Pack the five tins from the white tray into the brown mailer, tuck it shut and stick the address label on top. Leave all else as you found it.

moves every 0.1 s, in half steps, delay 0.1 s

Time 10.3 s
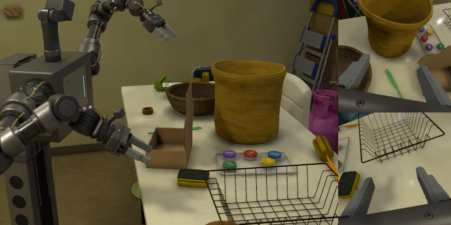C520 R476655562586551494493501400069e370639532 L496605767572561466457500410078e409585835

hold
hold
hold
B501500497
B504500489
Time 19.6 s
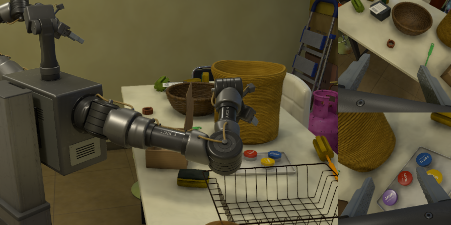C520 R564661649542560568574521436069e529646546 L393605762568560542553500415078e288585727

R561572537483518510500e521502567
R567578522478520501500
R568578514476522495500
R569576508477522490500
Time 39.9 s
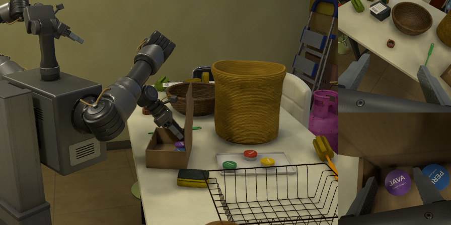C520 R504689690563577499499500400059e482594657 L393605762568560542553499415078e288585727

R486400485489484506500e473402451
R480396480486478508500e470400440
R477394477483476510500e479410433
R478394474481474512500
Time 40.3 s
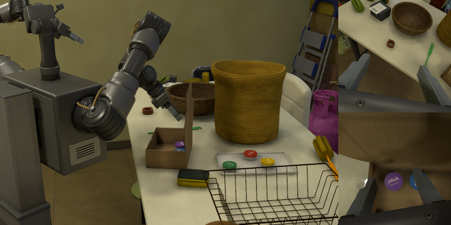C520 R501668687560580501512492401059e479575647 L393605762568560542553499415078e288585727

R481398472480474510500
R483400468480474510510
R487404460480472513500
R490412450481472514500
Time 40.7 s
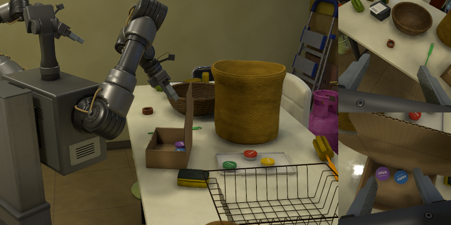C520 R497647681553585500531480407064e476560631 L393605762568560542553500415078e288585727

R497422437479472516500e500452410
R504430426479472516500e500460407
R514444416481472514500e514470402
R523460407482472516500e526480398
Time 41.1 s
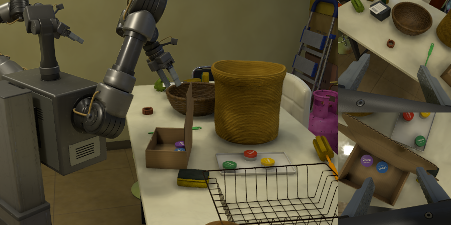C520 R496631667544590498552472419069e476550613 L393605762568560542553499415078e288585727

R532480400485476516500
R540500400486478515500
R546522405490482513500
R550536414494486512500
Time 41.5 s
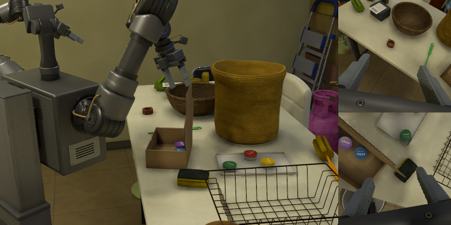C520 R503628647535594496569471433069e484548591 L393605762568560542553499415078e288585727

R555552423500492510500e561536421
R556562432502494509500
R558570444505496506500
R558578454506498505500
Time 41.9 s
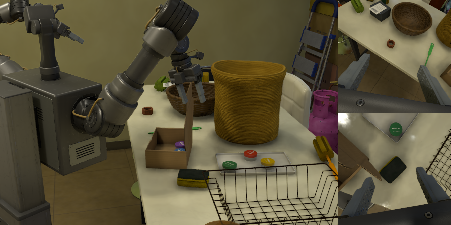C520 R516641630528596498575477438069e501558572 L393605762568560542553499415078e288585727

R559584468510502503500
R560590480512504503500e574586462
R558590494516506501500e568588471
R558592507517510500500
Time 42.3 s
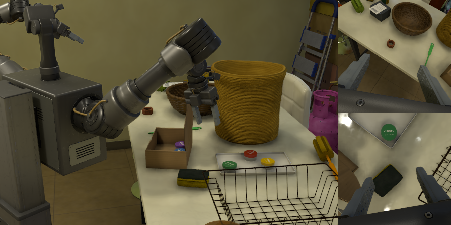C520 R528660626525597506574485435069e515575564 L393605762568560542553499415078e288585727

R553590523519512498500e555582493
R551588537520512497500e554590502
R548586547522512496500e550596507
R545580549522512496500e543592510
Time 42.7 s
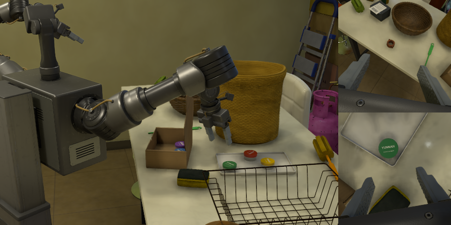C520 R538676631526595515569492428069e524588563 L393605762568560542553500415078e288585727

R535564543519512498500e533578507
R526544531513508498500
R512520516509504498500
hold
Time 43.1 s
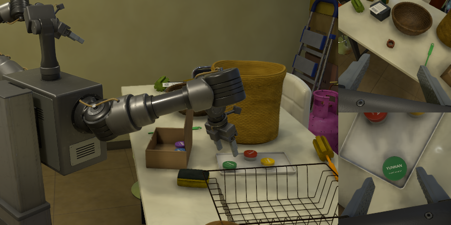C520 R545689638529593524564500423069e531604565 L393605762568560542553500415078e288585727

hold
hold
R501500502
R502508503
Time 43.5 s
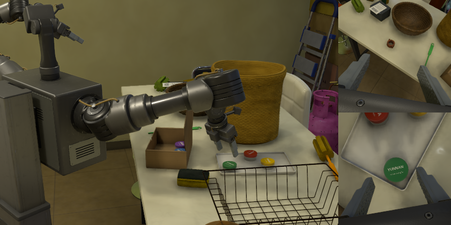C520 R545688638529593524563500423069e531604565 L393605762568560542553500415078e288585727

R502524503
R505538504
R508548504
R508550504e512542509
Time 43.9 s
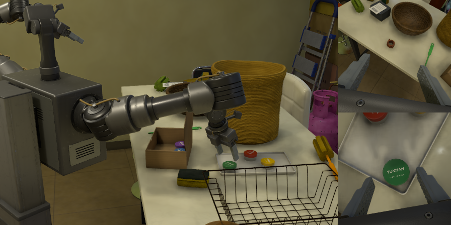C520 R546695639529593524563500423069e532608566 L393605762568560542553500415078e288585727

R505542504e509538506
R504532502e506528505
R502526503
R501518502
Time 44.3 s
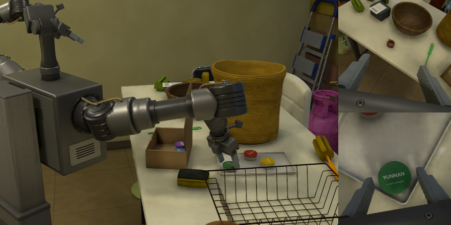C520 R547702640529593524564500423069e534614567 L393605762568560542553500415078e288585727

R501510502
hold
hold
R500498500500500500475
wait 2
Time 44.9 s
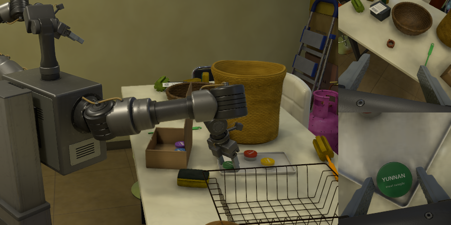C520 R547704640529593524564500423069e534616568 L393605762568560542553500415078e288585727

hold
hold
hold
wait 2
R499478498
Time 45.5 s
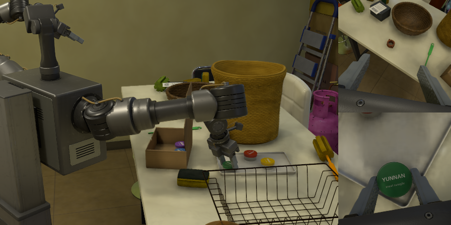C520 R547704640529593524564500423052e534615568 L393605762568560542553500415078e288585727

R499454498
R495432496
R488420494500498503500
R478408487499496508500
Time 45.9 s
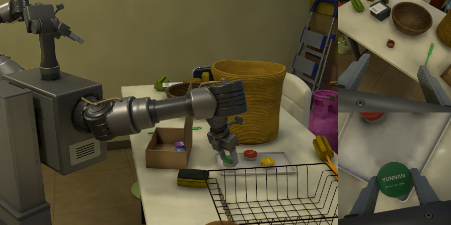C520 R546694640529593524564500423052e532610565 L393605762568560542553500415078e288585727

R467400480497494512500e479446469
R459396476498492514500e475446467
R455396477496492515500e470438470
R444400479496494515500e466434475
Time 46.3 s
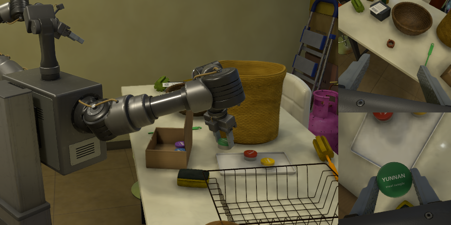C520 R540676636522594525566504425052e529602560 L393605762568560542553500415078e288585727

R432404484496494515500e462428483
R423414491495496514500e461428492
R412424496495500514500e464436502
R402440506494504512500e470442517
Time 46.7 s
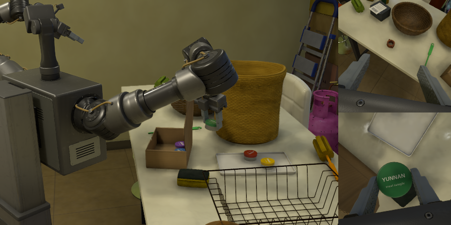C520 R527657633511597523569509428052e522588555 L393605762568560542553500415078e288585727

R396456516493506510500e473446531
R394476525493512508500e475446549
R393492534494516505500e475448567
R394512543494522499500e475446589
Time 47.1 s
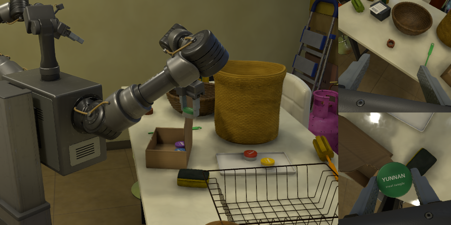C520 R507647635506598519564511424052e516576561 L393605762568560542553500415078e288585727

R402530549495528496500e472450612
R419544556497532492500e469460631
R438554557498534491500e463472641
R460560553497536490500
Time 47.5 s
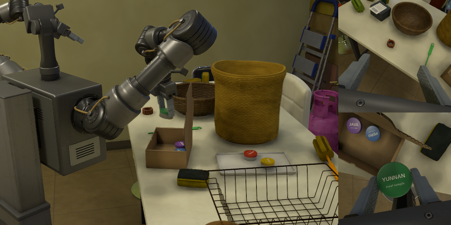C520 R488652644513598514549506413052e509566583 L393605762568560542553500415078e288585727

R478560547499536488500
R495558544499536486500
R509556538501536484500
R521556537501536484500
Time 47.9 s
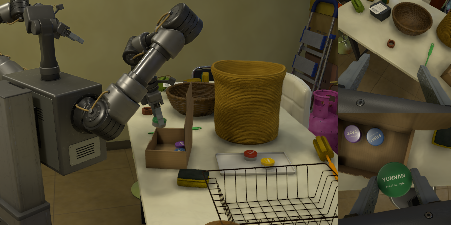C520 R482664655524597507525501403052e502565610 L393605762568560542553500415078e288585727

R528552534501536484500
R526546528502530486500e476530571
R521536521502524489500
R511518512500514493500
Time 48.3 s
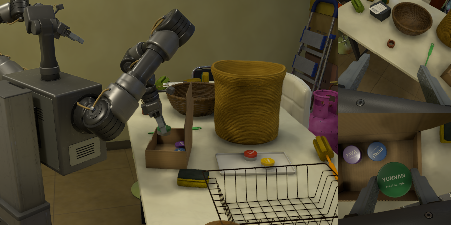C520 R487675662535594500500500400052e497572628 L393605762568560542553500415078e288585727

hold
hold
hold
hold
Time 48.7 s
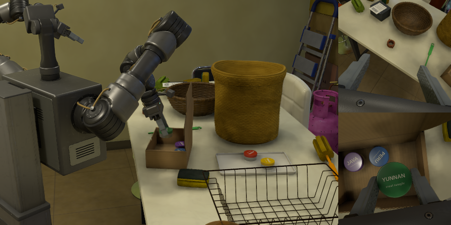C520 R488677663538592498494500400052e495574632 L393605762568560542553500415078e288585727

R509522498
R516544498
R516568498
R512580499
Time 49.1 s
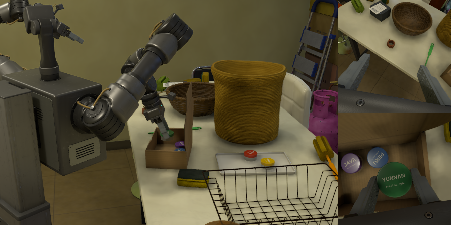C520 R490682663538592497494500400052e497577634 L393605762568560542553499415078e288585727

R506584498
R502576499e511564537
R499560498e505548529
R497542500e503536520
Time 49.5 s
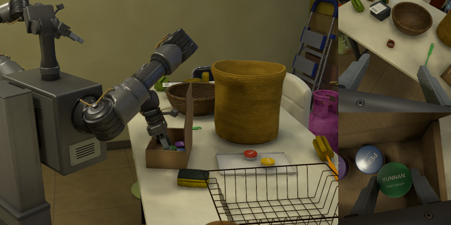C520 R491700663538592497494500400052e501593643 L393605762568560542553500415078e288585727

R500526500e503520510
R500512500500500500510
R500502500500500500508
R499502498
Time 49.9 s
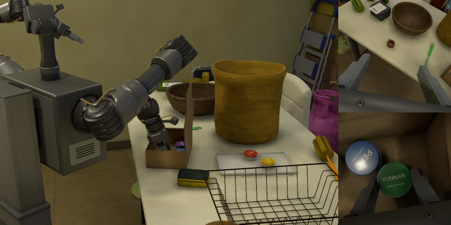C520 R491704663538592498494500400052e501596645 L393605762568560542553500415078e288585727

hold
hold
hold
hold
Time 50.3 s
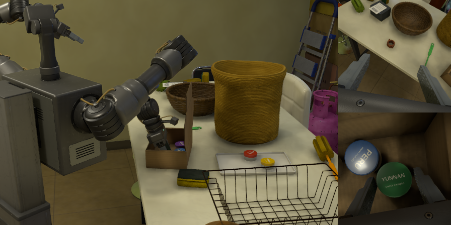C520 R491705663538592497494500400060e501596645 L393605762568560542553499415078e288585727

hold
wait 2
R500478500
R500452500
R500426500
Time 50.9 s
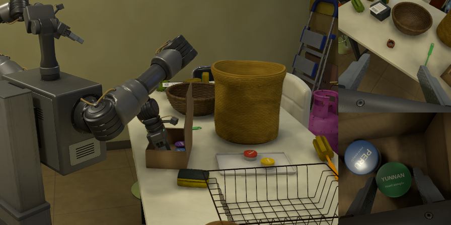C520 R491702663538592498494500400060e500592643 L393605762568560542553500415078e288585727

R500414500
R503404500500496500500
R506400501502494499500e483420440
R507396502500492497500e477420437
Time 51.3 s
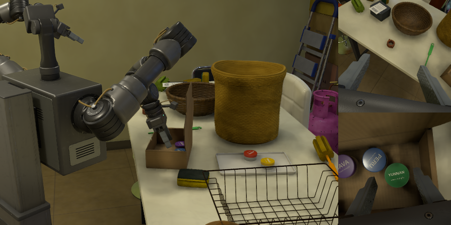C520 R491684663538592499496500400060e498577632 L393605762568560542553499415078e288585727

R511390504499488496500e475424434
R512388506499486496500e478432431
R512388506500486497500e463428428
R516390505502484496500e453428425
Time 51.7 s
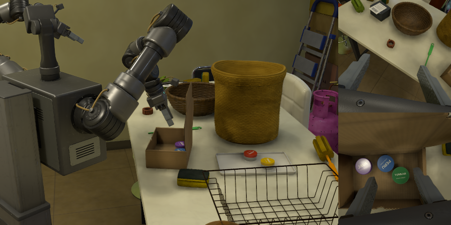C520 R493664664540591502503500400060e495566622 L393605762568560542553500415078e288585727

R521392504501482494509e459440426
R534394499501480494500e479458426
R551404494499478496500e495474424
R574422489499474496500
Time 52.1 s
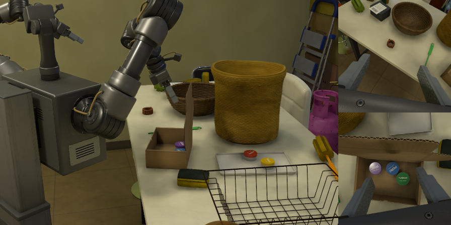C520 R499639665543590509518501402069e488552602 L393605762568560542553499415078e288585727

R591448484499472496500
R600484480499472496500
R603518477498474497500
R598546481497478500500
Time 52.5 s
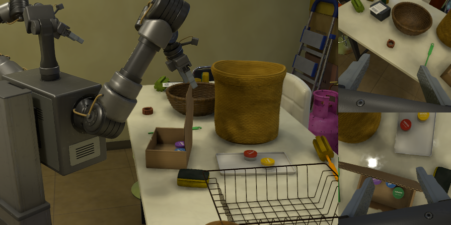C520 R517631661542589516537499407069e497556589 L393605762568560542553500415078e288585727

R594562484497482500500
R585572486497486500500e573566480
R579576488498486501500e571570484
R575582493500488503500e566574488
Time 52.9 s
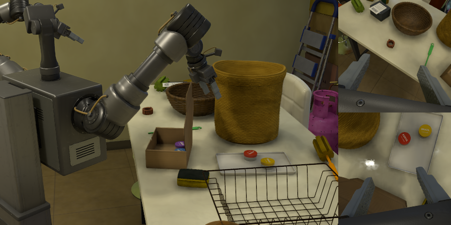C520 R534641658540590519547498412069e508565585 L393605762568560542553499415078e288585727

R574586494498490504500e562578493
R569588498498490504500e556578501
R565588503498490504500e551580504
R563592510498492504500e544578512
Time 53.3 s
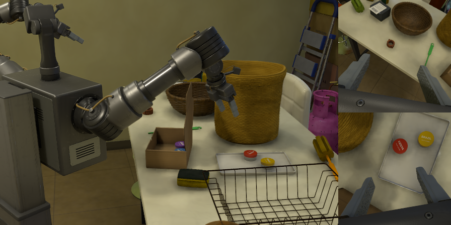C520 R551661657535591521555498417069e524585584 L393605762568560542553500415078e288585727

R561590514499492506500e539580521
R559590518498492507500e533580527
R553588520498494507500
R540570520499496506500
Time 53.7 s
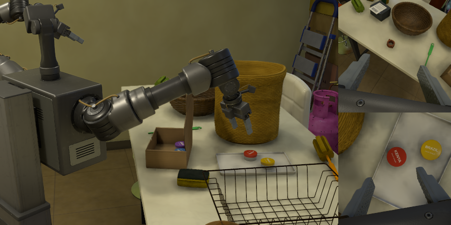C520 R562678660530593521559499419069e529597588 L393605762568560542553500415078e288585727

R526548515501496504500
R512522509
R502506503
hold
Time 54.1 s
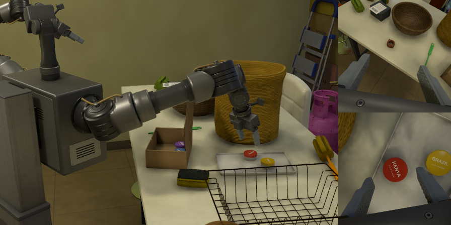C520 R569689663526594521561500421069e532605592 L393605762568560542553500415078e288585727

hold
hold
hold
R501516502
R504532502
